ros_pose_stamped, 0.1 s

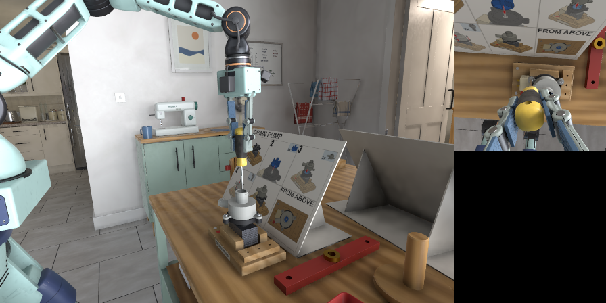R 576 -82 266, 1 1 -100, 36 -93 0, 31. Base. Camera 287 -657 374, 39 90 -20, 91 -40 -4
pose: {position: {x: 0.5755, y: -0.0824, z: 0.2657}, orientation: {x: -0.983, y: -0.182, z: -0.005, w: 0.002}}
gripper: {position: 0.0313}
base: {forward: 0.0000, left: 0.0000, turn_left: 0.000}

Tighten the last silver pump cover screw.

pose: {position: {x: 0.5761, y: -0.0838, z: 0.2617}, orientation: {x: -0.998, y: 0.069, z: 0.000, w: 0.000}}
gripper: {position: 0.0223}
base: {forward: -0.0001, left: 0.0001, turn_left: 0.000}
